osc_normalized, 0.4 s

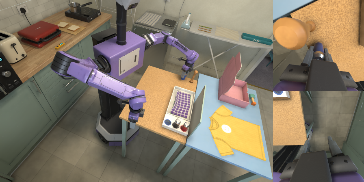R 439 -271 182, 0 0 -100, 50 -87 0, 62. L 388 454 45, 0 -1 -100, -17 -98 1, 35. Base. Camera 702 -623 923, -41 53 -74, 73 68 8

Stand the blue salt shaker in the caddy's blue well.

[0.000, 0.000, 0.000, 0.000, 0.000, 0.000, -0.32, 0.135, -0.417, 0.272, 0.000, 0.000, 0.000, 1.00, 0.000, 0.000, 0.000]
